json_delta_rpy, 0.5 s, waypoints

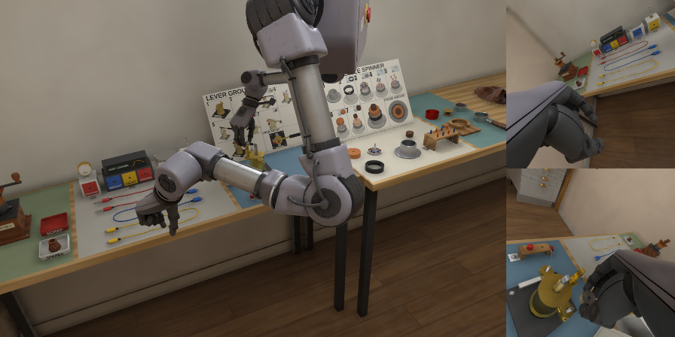R 366 -376 913, 0 -1 -100, 36 93 0, 17, tips 15 31 124, 22 64 125, 5 62 125, -12 42 56, -28 40 51. L 330 300 1030, 0 0 -100, -94 34 0, 14, tips 15 -26 124, 22 -66 126, 5 -44 74, -11 -40 66, -27 -38 59. Base. Camera -176 995 1669, 31 -80 -51, -95 -31 -8

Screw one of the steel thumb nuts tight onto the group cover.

{"right": {"position": {"x": -16.3, "y": -8.4, "z": -1.4}, "rotation": {"roll": 0.3, "pitch": 0.4, "yaw": 10.6}, "grip": 0.02, "thumb": {"thumb_x": 1.2, "thumb_y": 15.0, "thumb_z": -4.9}, "index": {"index_x": -1.0, "index_y": -7.6, "index_z": -2.4}, "middle": {"middle_x": 0.0, "middle_y": -7.6, "middle_z": -3.5}, "ring": {"ring_x": 0.1, "ring_y": 0.0, "ring_z": -0.1}, "little": {"little_x": 0.3, "little_y": -0.3, "little_z": 0.4}}, "left": {"position": {"x": -0.1, "y": 0.0, "z": 0.0}, "rotation": {"roll": 0.1, "pitch": 0.0, "yaw": 0.0}, "thumb": {"thumb_x": -0.1, "thumb_y": 0.2, "thumb_z": 0.0}, "index": {"index_x": -0.3, "index_y": -0.2, "index_z": -0.3}, "middle": {"middle_x": 0.0, "middle_y": 0.0, "middle_z": -0.8}, "ring": {"ring_x": 0.1, "ring_y": 0.0, "ring_z": -0.8}, "little": {"little_x": -0.1, "little_y": 0.7, "little_z": -0.2}}}
